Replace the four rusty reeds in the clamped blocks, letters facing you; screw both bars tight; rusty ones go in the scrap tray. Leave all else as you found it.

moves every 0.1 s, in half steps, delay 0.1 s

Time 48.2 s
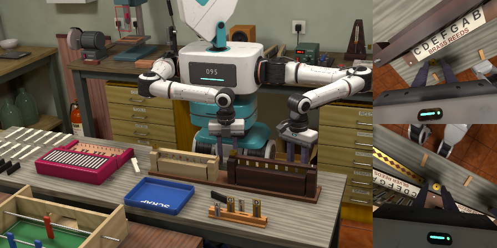C524 R521714638500600500598500481041e448639666 L580713611500600500436500577041e644645649

R422454534500548500500 L428438533502574500500
R421452537502552501500 L426438533502578500500
R418450535502554501500 L426438533500578500500e449468445
R419450537502554501500 L426438533500578500500
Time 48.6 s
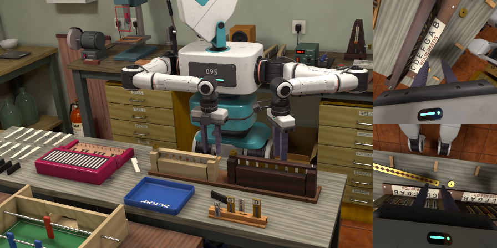C524 R504703646500600500584499446041e431632674 L564699618500600500488500599041e634639637

R419450537502552500500 L424440534500578500500
R418452535502552500500 L422444526502580500500
R417452532502554501500 L418454502502582500500
R414456526502556501500 L414470479500584500500e416474455
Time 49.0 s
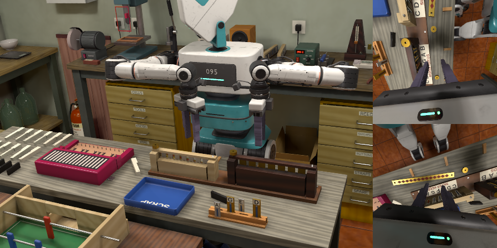C524 R485692653501600499556499417041e415626688 L547686624500600500548500588041e618632625

R411468500500556502500 L417486457500582500500
R411482475500556502500 L424496445500574500500
R415492458502554500500 L444502452500556502500
R422498452502550500500 L465502470499536502500
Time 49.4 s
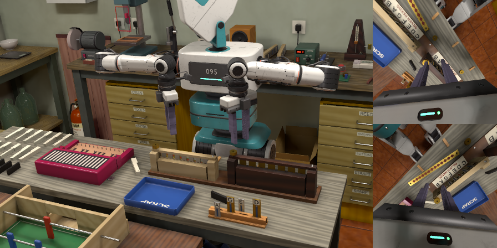C524 R466686652501600500515499401041e406626699 L529683615501600501589499546041e601631618

R441500462500536502500 L484500486498516500500
R462500475500522502500
R482500488500510502500
hold
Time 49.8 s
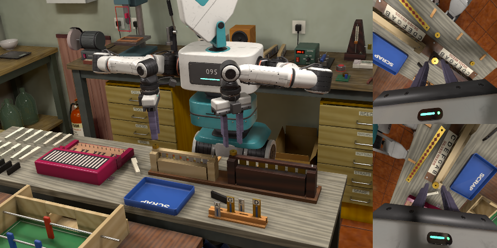C524 R454686644501600501491501400041e405626700 L526683612501600500593499536041e599631617

hold
R502500500498500500500
hold
R500500500
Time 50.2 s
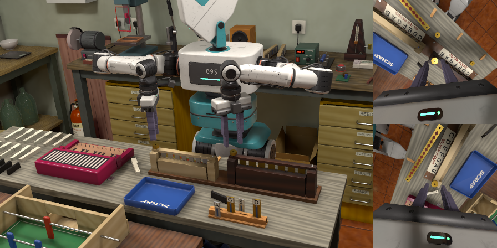C524 R454686644500600500490500400041e405626700 L526683612500600500593500536041e599631617

hold
hold
R500510500500512500500 L500506500500514500500
R500524500500526500500 L500514500500528500500
R500538500500542500500 L500528498500542500500
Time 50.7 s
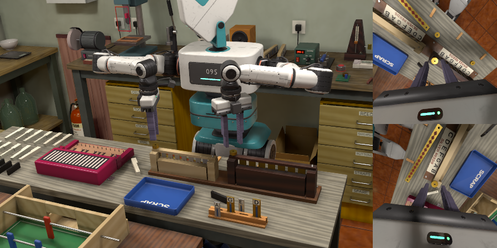C524 R454687644500600500484500401041e405627700 L526684612500600500596500529041e599632617

R500546500500552500500 L500538500500552500500
R500542500500546500500 L498536500500546500500
R500530500500532500460 L498528500500532500460
R500514500500516500500 L500516500500516500500
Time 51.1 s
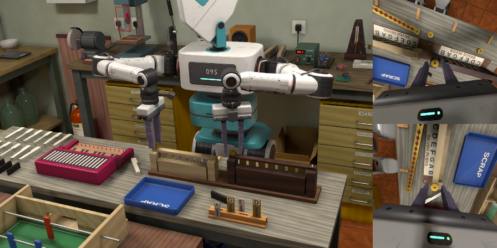C524 R454696644500600500452500412041e404630700 L526691612500600500600500496041e600636617

R500504500
hold
L500500500
Le502492501
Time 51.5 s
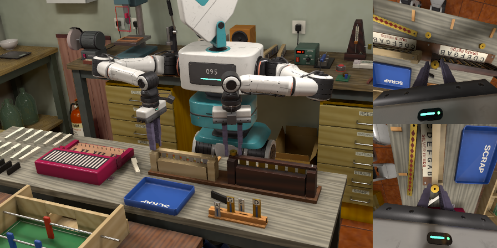C524 R454697644500600500448500415025e404630700 L526693612500600500600500492024e600637617

hold
hold
R500500498500454500500e500500500 L500500500500454500500
R500500498500408500500 L500500500500410500500
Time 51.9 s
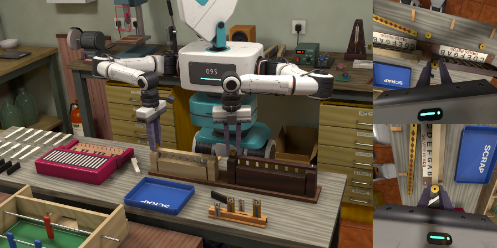C524 R454697644500600500452500412025e404630700 L526693612500600500600500497024e600635617

R500500498500392500500 L500500500500394502500
R500500498500392500500 L500500500500392502500
R500500498500392500500 L500500500500392502500e500492502
R500500498500390500500 L500500500500392502500
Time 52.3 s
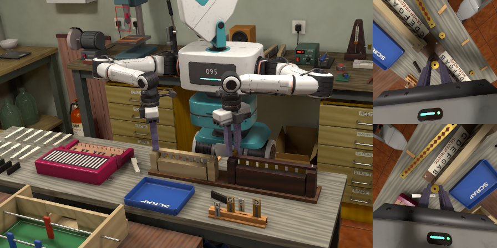C524 R454697644500600500531500405025e404633700 L526693612500600500572500570024e600634617

R500500498500390500500e498506500 L500500500500392502500
R500500498500392500500 L500500500500392502500
R500500498500392500500 L500500500500392500500e505488503
R500500498500392500500 L500500500500392500500
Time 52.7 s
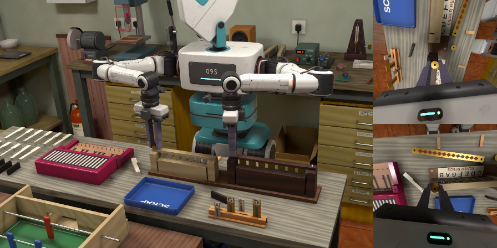C524 R454697644500600500591500459025e404634700 L526693612500600500497500600024e601632617

R500500498500392500500 L500500500500392500500
R500500498500392500500 L500500500500392500500
R500500498500392500500e500502500 L500500500500392500500e503486503
R500500498500390500500 L500500500500392502500
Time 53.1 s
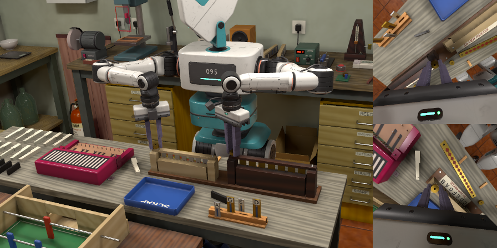C524 R454697644500600500592500540025e404636699 L526693612500600500425500566024e601630618

R500500498500390500500 L500500500500392502500
R500500498500392500500 L500500500500390500500
R500500498500392500500 L500500500500390500500
R500500498500392500500 L500500500500392502500e501486504
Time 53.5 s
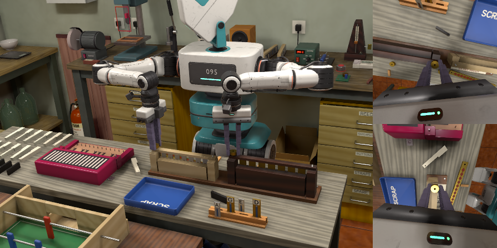C524 R454697644500600500532500595025e403638699 L526693612500600500401500488024e601628618

R500500498500392500500 L500500500500392502500
R500500498500390500500 L500500500500392502500
R500500498500390500500e500500500 L500500500500392502500
R500500498500392500500 L500500500500400500514
